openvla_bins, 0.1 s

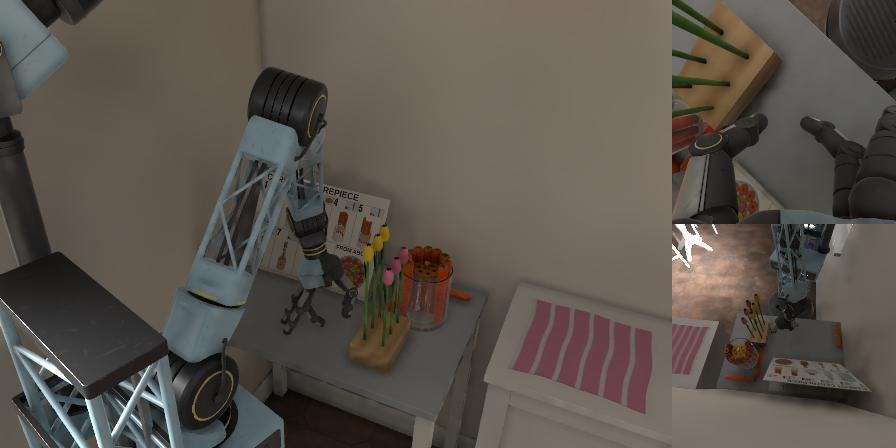R -8 238 1541, 24 91 33, -95 29 -10, 44, tips 0 -34 176, 30 124 157, 0 33 178, -30 125 157. Base. Camera 1806, 2 -86 -51

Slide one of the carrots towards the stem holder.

139 123 132 106 121 120 108 128 125 128 128 128 128 128 131 128 128 128 128 128 128 128
